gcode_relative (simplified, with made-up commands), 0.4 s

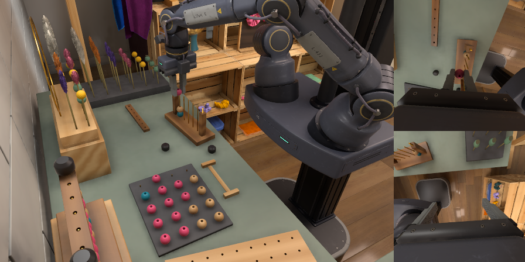R 230 -403 252, 0 0 -100, 0 -100 0, 110. L 416 -197 145, 0 0 -100, -99 -16 0, 21. Base. Camera 737 580 612, -36 -72 -60, -90 44 1

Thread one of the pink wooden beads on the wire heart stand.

T2 G91 G1 X-13.6 Y-26.7 Z0.5 A0.0 B0.0 C0.0 S14.4
